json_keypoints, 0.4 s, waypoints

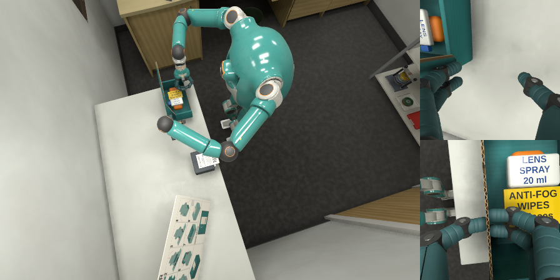R 399 -75 59, 8 37 -93, 100 -4 7, 0, tips 0 -11 128, 12 5 129, -12 5 129. L 529 175 120, -1 -29 -96, 5 95 -29, 79, tips 0 49 146, 12 -47 147, -12 -47 147. Base. Camera 430 604 1145, -7 -28 -96, -96 29 -1
{"right": {"points": [389.3, -119.5, 169.7, 388.7, -74.6, 58.0, 408.6, -75.4, 59.3], "thumb": [0.0, -10.5, 127.9], "index": [11.5, 4.6, 128.8], "middle": [-11.5, 4.6, 129.0]}, "left": {"points": [529.6, 209.9, 234.6, 530.9, 221.8, 105.4, 526.2, 127.6, 134.3], "thumb": [0.0, 48.8, 145.8], "index": [11.5, -46.7, 146.8], "middle": [-11.5, -47.3, 146.9]}, "base": [0.0, 0.0, 0.000]}

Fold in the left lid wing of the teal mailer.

{"right": {"points": [391.7, -119.3, 163.3, 390.0, -74.9, 51.4, 410.0, -75.6, 52.6], "thumb": [0.0, 5.6, 117.3], "index": [11.5, -8.2, 121.0], "middle": [-11.5, -8.6, 121.1]}, "left": {"points": [501.1, 186.4, 237.3, 502.0, 193.8, 107.8, 497.4, 100.5, 140.2], "thumb": [0.0, 48.9, 145.7], "index": [11.5, -48.3, 146.8], "middle": [-11.5, -47.2, 146.9]}, "base": [0.0, 0.1, 0.000]}
